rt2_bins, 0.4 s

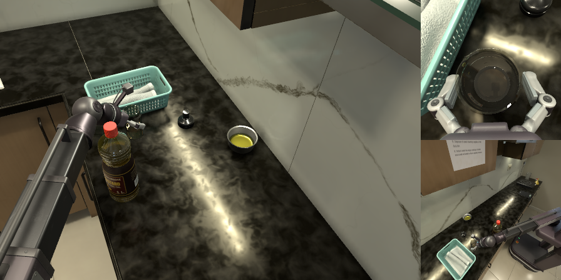R 535 697 61, 66 31 -69, 42 -91 -1, 70. Camera 377 -68 805, 33 59 -74, 90 -44 5

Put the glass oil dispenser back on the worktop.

0 110 120 128 128 128 128 0
